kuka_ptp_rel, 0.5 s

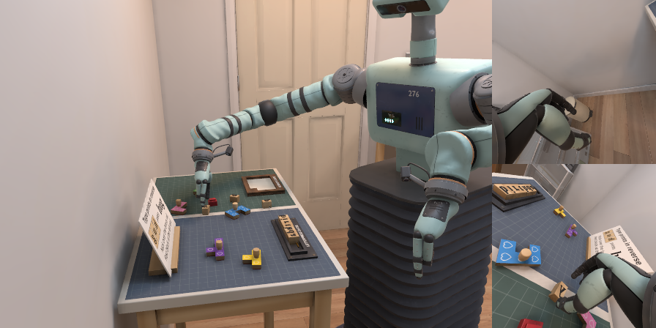R joints 50 59 -40 76 111 -66 -22, 580 -296 47, 1 0 -100, 60 80 1, 26, tips 13 12 105, 12 66 106, 5 37 62. L joints 69 93 -76 132 69 -82 119, 446 338 121, 0 0 -100, -91 -42 0, 26, tips 12 -13 104, 12 -66 105, 5 -36 62. Torso joints 232. Base. Camera 975 689 497, -46 -83 -31, -87 49 -4

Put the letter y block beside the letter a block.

R: PTP_REL {A1 -0.25, A2 -0.24, A3 -0.05, A4 -0.01, A5 -0.35, A6 0.33, A7 -0.11}
R: GRIP(24.5)
R: SET_thumb({thumb_x 0.1, thumb_y 3.1, thumb_z 0.0})
R: SET_index({index_x 0.0, index_y -2.9, index_z 0.0})
